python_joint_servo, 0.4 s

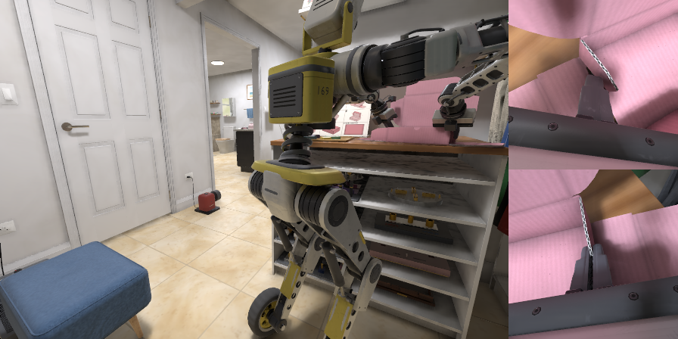R joints 108 47 -124 107 -136 45 80, 580 -205 885, 73 7 -68, 10 -100 0, 3. L joints 85 24 -88 89 -115 61 37, 573 13 888, 49 -30 -82, -53 -85 0, 0. Torso joints 329. Base. Camera -551 -475 957, 54 81 -22, 83 -56 -2
right.servo_j([1.877, 0.813, -2.158, 1.860, -2.368, 0.790, 1.403])
right.gripper.move(0.003)
left.servo_j([1.488, 0.424, -1.533, 1.547, -2.007, 1.067, 0.654])
left.gripper.move(0.000)
torso.move(0.329)
base.move(0.000, 0.000, 0.000)

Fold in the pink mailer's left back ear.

right.servo_j([1.878, 0.806, -2.159, 1.856, -2.356, 0.795, 1.401])
right.gripper.move(0.000)
left.servo_j([1.498, 0.176, -1.552, 1.317, -2.171, 1.173, 0.991])
